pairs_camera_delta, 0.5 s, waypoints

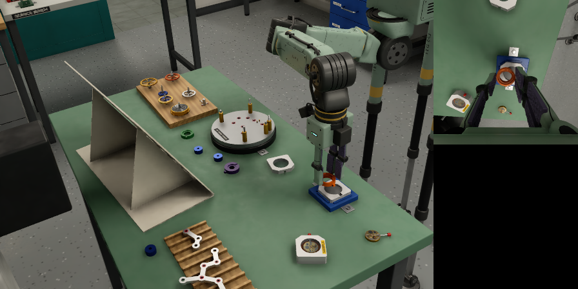R 244 62 1037, 9 82 57, 84 -37 40, 37. Camera 729, -9 -82 -56

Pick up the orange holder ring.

position x=+17 y=+14 z=+12 rotation rx=+0.4 ry=+4.3 rz=+2.4 grip=-6
